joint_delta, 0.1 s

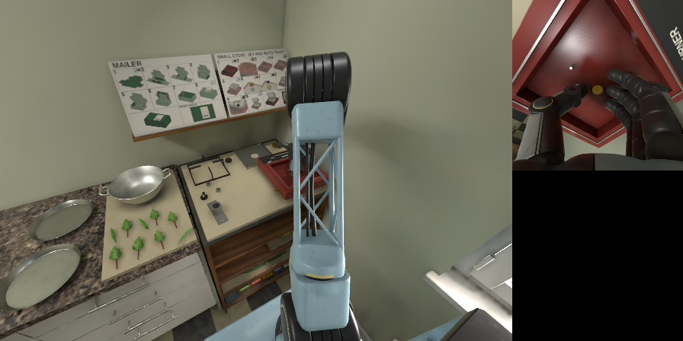R joints 22 30 -14 99 8 49 10, 638 -372 87, 3 -4 -100, 66 -75 5, 31, tips 0 -28 175, 30 24 178, 0 26 178, -30 24 178. Torso joints 471. Camera 17 165 724, 70 -35 -63, -45 -89 0

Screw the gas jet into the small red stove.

R499501500503500495501510t500489503i500502500m500499500r500502500
